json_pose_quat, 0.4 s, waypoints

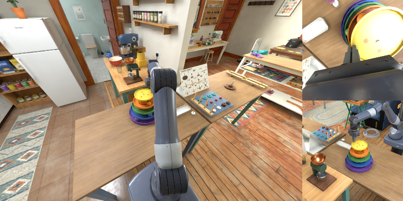R 590 -230 245, -1 0 -100, 19 98 0, 3. Base. Head -30 42. Camera 14 111 749, 64 -37 -67, -49 -87 0
{"arm": {"position": [0.590, -0.230, 0.245], "rotation": [0.003, -0.097, -0.995, -0.002], "gripper": 0.003}, "base": [0.000, 0.000, 0.000], "head": [-0.516, 0.734]}

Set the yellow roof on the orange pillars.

{"arm": {"position": [0.591, -0.229, 0.223], "rotation": [0.003, -0.097, -0.995, -0.003], "gripper": 0.000}}
